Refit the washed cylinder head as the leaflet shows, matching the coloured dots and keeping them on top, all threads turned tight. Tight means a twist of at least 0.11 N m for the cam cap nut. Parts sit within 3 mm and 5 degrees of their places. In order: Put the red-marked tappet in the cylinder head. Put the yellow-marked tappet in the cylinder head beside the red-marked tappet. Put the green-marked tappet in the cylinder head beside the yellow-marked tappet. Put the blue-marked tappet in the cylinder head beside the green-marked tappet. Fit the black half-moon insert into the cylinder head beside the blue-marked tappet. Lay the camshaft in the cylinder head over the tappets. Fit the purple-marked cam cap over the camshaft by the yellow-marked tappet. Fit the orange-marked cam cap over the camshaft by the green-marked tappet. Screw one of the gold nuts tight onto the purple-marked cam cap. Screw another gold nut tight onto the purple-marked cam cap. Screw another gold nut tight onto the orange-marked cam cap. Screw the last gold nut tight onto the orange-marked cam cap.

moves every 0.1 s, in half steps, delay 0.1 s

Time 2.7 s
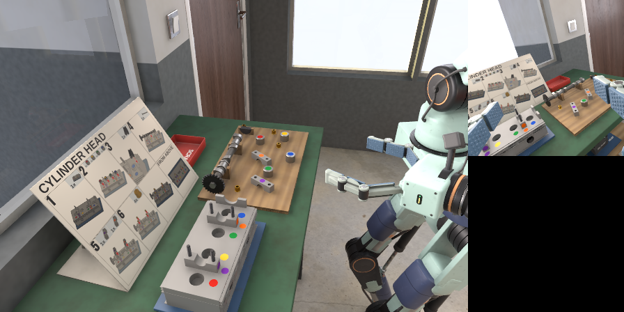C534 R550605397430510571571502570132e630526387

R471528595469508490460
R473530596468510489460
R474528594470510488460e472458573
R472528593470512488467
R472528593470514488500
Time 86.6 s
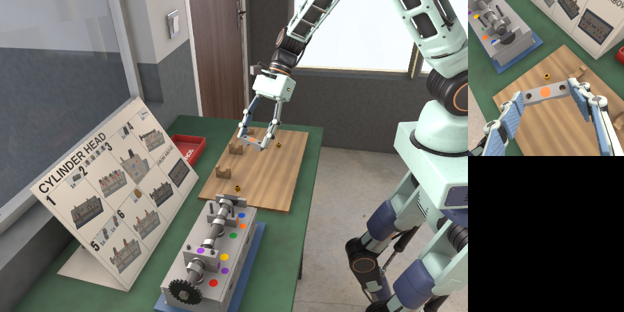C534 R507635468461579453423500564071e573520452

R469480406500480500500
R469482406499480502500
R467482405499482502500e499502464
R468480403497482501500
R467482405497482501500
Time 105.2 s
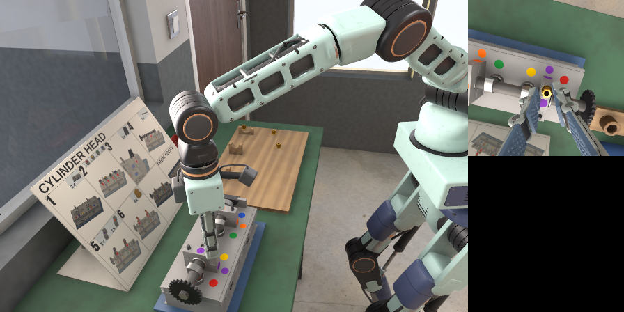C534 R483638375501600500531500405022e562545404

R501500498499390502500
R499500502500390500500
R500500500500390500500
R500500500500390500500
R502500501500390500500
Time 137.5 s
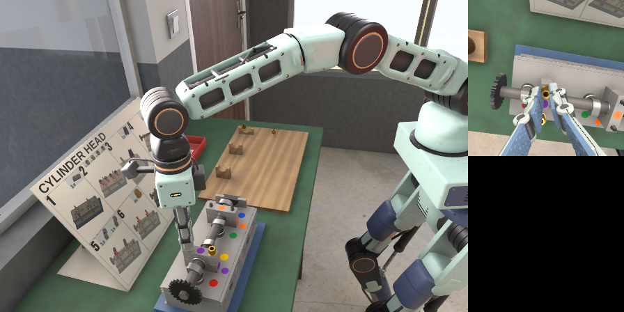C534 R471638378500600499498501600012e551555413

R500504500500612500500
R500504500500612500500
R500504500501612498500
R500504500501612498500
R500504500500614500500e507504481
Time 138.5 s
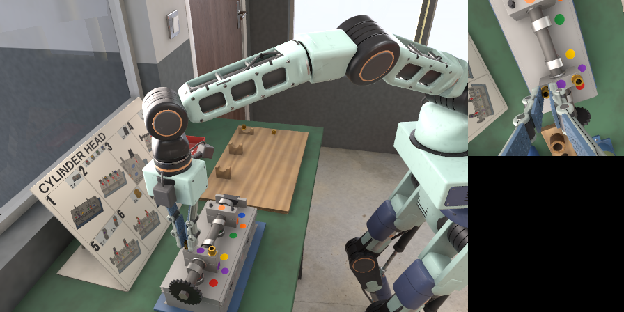C534 R471638378500600500588500452012e553556406

R499502502498610499500e506508483
R499502502500610500500
R499502502501612498500
R499502502501610498500
R499500502500610500500
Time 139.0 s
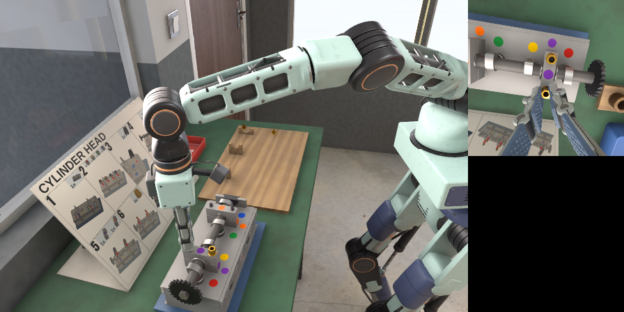C534 R471638378501600499502499400012e555558402

R499500502500610500500
R499500502500610500500
R499500502500610500500
R499500502500612500500
R499500502500612500500e504512486
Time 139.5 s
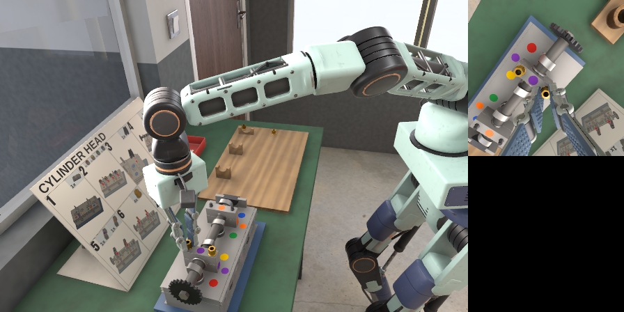C534 R471638378500600499415500448012e555560400

R499500502500610500500
R499500502500610500500
R499498502500610500500
R499498502500610500500
R499498502498610499500
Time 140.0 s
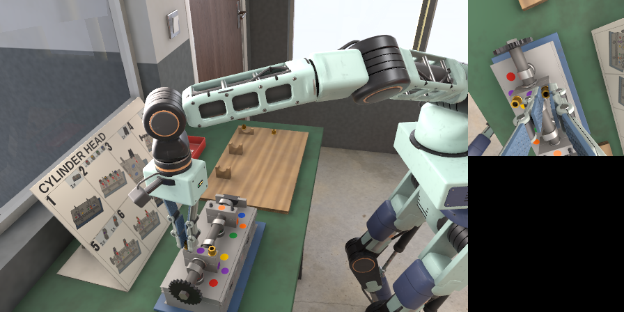C534 R471638378500600500412500548012e556562397

R498498504498612499500
R499498502500604500500e499512488
R499498502500564500500
R499498502500522500500
hold
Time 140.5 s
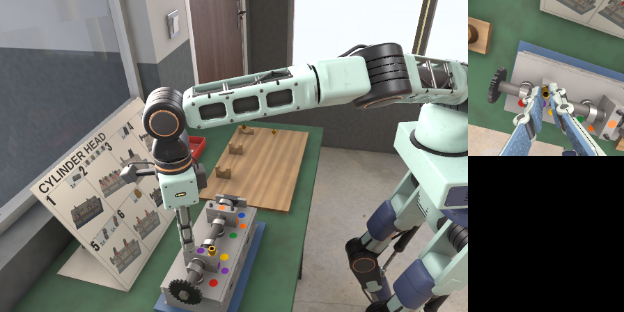C534 R471638378500600499474501597012e557564394

hold
R499498502500498500510
R499498502500490500500
R499498502500452500500
R500500500500412500500
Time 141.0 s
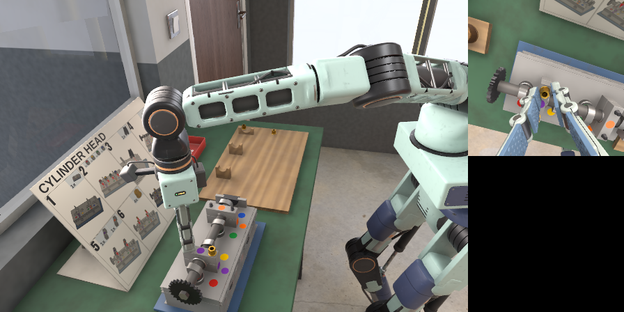C534 R471638379500600499467501594022e557564395

R501500498500394500500
R501500498500392500500
R500500500500390500500e500498504
R500500500500390500500
R501502498502388501500
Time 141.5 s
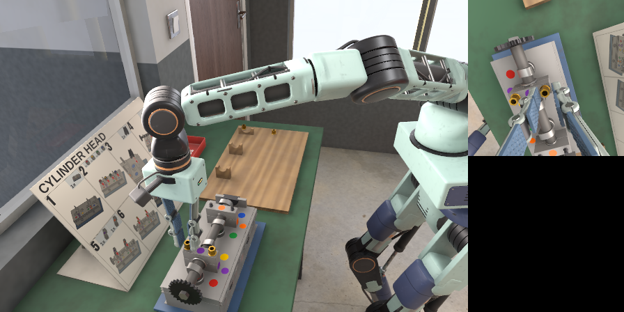C534 R471638379501600499403501524022e556562397

R500500500500388500500
R500500500500388500500
R499500502500390500500
R501500498500390500500
R500500500500390500500
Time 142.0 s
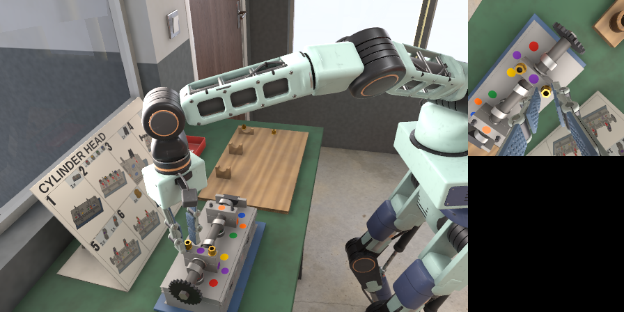C534 R471638378501600500431500427022e555560400

R500500500500390500500e502496505
R500500500499390502500
R501500498500390500500
R502500501500388500500
R499502502500390500500
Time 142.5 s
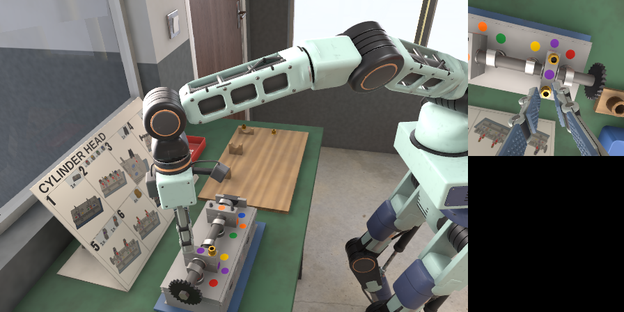C534 R471638378501600500528499404022e554558402

R500500500500390500500
R500498500500390500500
R500500500500388500500
R500500500499390502500e499494506
R500500500499390502500
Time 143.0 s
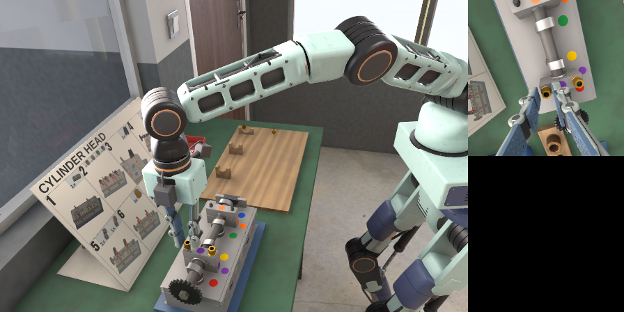C534 R471638379501600499597499477022e553557406

R503500499502390501500
R500500500502388501500
R498500499500390500500
R500500500500390500500
R500500500500390500500
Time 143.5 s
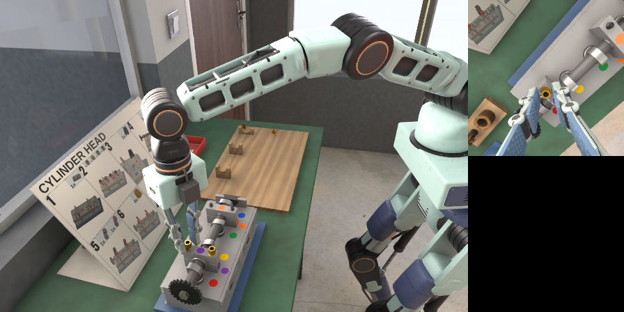C534 R471638378500600500569500572022e552555409

R501500498500390500500
R500500500500390500500e498496508
R500500500500396500500
R501500498500434500500
R500502500500476500478
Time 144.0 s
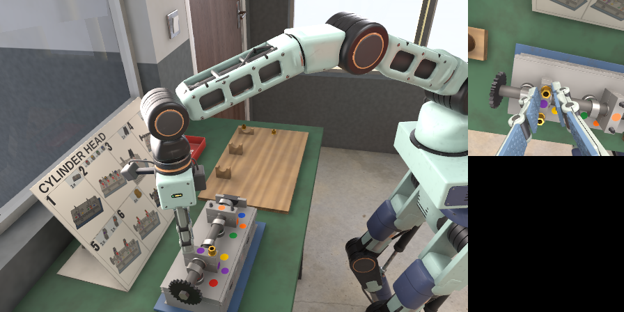C534 R471638378500600500478500598022e551555413

hold
R500500500498510499500
R500500500498550499500
R500500500500588500500
R500500500500606500500
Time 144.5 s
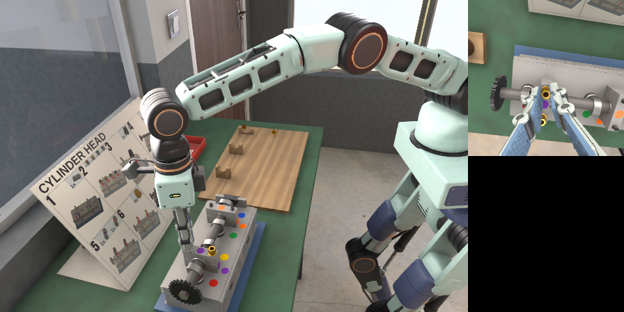C534 R471638378501600499498501600013e550555413

R500500500500610500500
R500500500500612500500
R500500500501612498500
R500500500501610498500
R500498500500612500500
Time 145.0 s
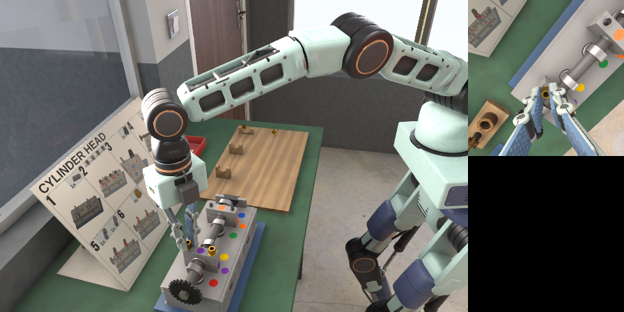C534 R471638378501600499585500552012e552555410

R500498500500612500500
R500498500500612500500
R500498500500610500500
R499498502500610500500e506508483
R499498502500612500500
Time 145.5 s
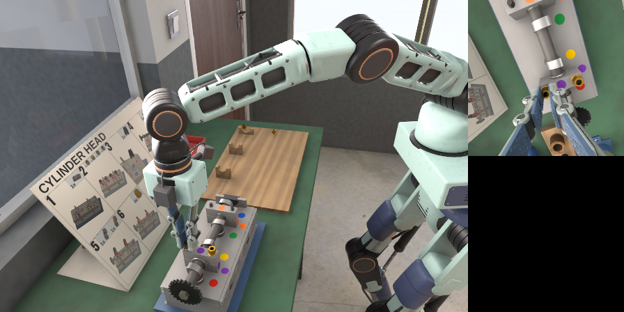C534 R471638378500600499588499452012e553556406

R499498502500610500500
R499498502500610500500
R499498502500610500500
R499498502498612499500
R499498502498612499500
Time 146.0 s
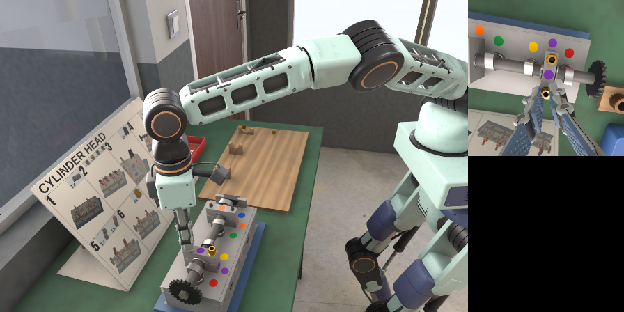C534 R471638378500600500502500400012e554558403

R499498502500612500500
R499498502500610500500e505510485
R499498502500610500500
R499498502500610500500
R499498502500612500500
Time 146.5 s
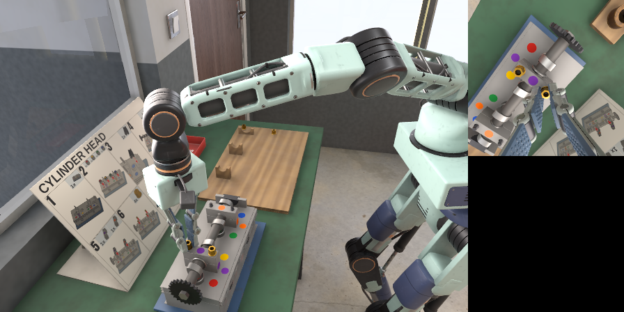C534 R471639378501600499415500448012e555560400

R499498502500610500500
R499498502500610500500
R499498502500612500500
R499498502500610500500e503510488
R499496502500612500500
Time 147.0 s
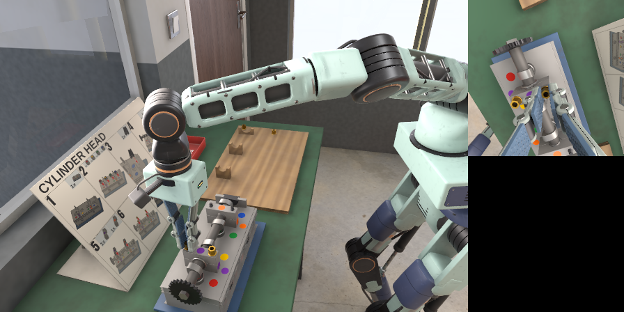C534 R471639378500600499412501548012e556562397

R499496502500610500500
R499496502500602500500
R499496502500566500500
hold
hold
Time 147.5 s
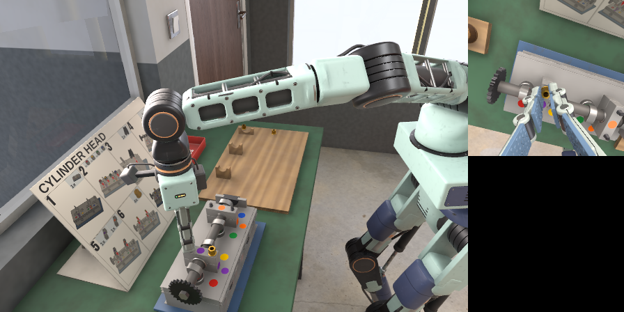C534 R471639378500600500474500597012e557564395

hold
R499496502500498500510
R499496502500490500500
R499496502500452500500
R500502500500412500500e498496504
R500502500500394500500
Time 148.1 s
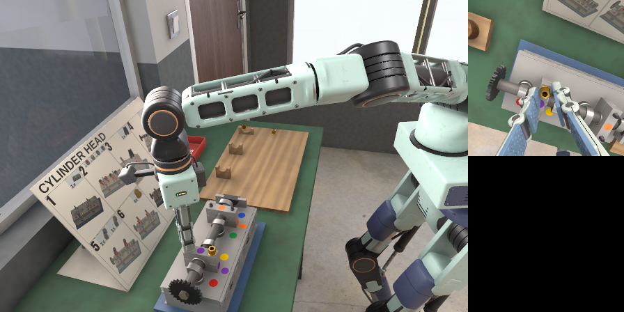C534 R471638378500600500460500592022e556563396

R502502501500390500500
R500500500500388500500
R500500500500388500500
R501500498500390500500e499496506
R502500501500392500500
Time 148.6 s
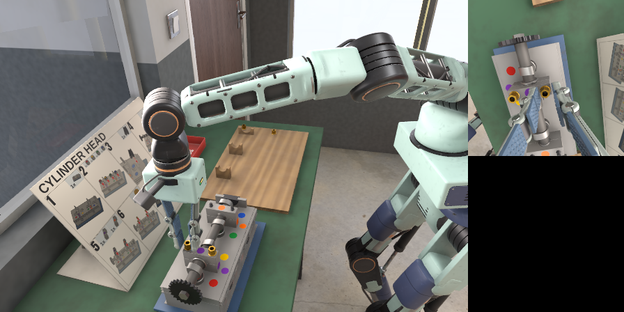C534 R471638378500600500401501512022e556561398

R500500500500388500500
R500500500500388500500
R500500500500390500500
R500500500500390500500
R500500500500390500500e497496505
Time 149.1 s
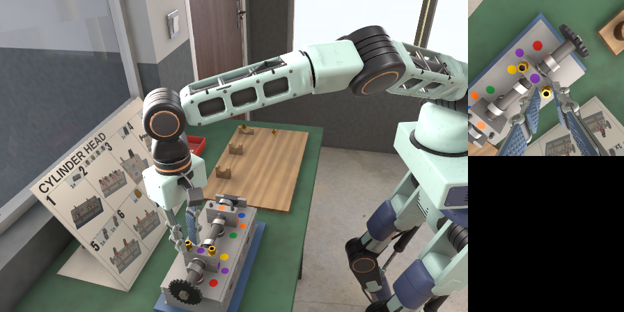C534 R471638378501600500439500421022e555559401

R500500500500388500500
R501502498500390500500
R500500500500390500500
R500500500500390500500
R500500500499388502500
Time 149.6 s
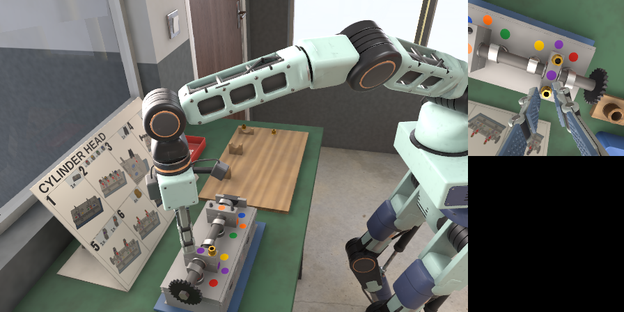C534 R471638378501600500538499407022e554558404

R500500500499390502500
R503498499500388500500e499498506
R500500500502390501500
R500502500502390501500
R500500500500390500500
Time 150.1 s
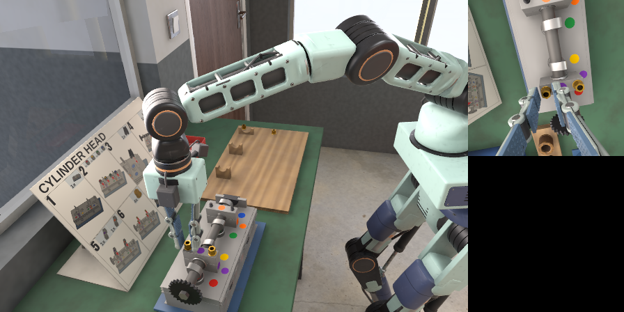C534 R471638378500600500599500487022e553556406

R500500500500388500500
R500500500500390500500
R501500498500390500500
R500498500500390500500
R500500500500390500500
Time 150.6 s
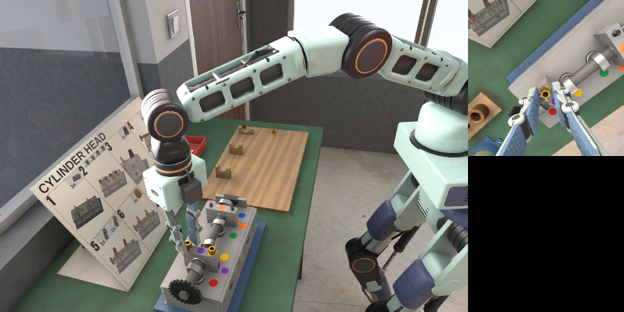C534 R471638378500600500561500580022e551555411

R500500500500390500500e496498509
R500500500500396500500
R500500500500434500500
R500500500500476500478
hold
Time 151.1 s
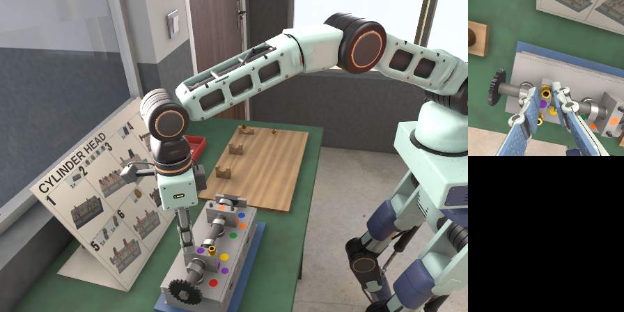C534 R471638379500600500475500597022e550555414

R500500500500510500500
R500500500498550499500
R500500500500590500500
R500500500500608500500
R500500500500610500500
